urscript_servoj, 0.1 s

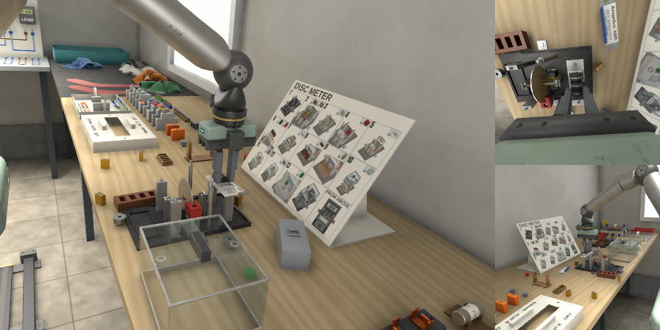R joints 42 36 28 91 -19 57 -99, 555 -217 97, 0 1 -100, 100 0 0, 20. Torso joints 469. Base. Camera 229 -834 414, 49 79 -38, 87 -49 10
servoj([0.7412, 0.6370, 0.4859, 1.5903, -0.3267, 1.0001, -1.7257])
rq_move(208)
set_torso([0.469])
set_base([0.000, 0.000, 0.0000])

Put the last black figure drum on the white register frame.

rq_move(173)
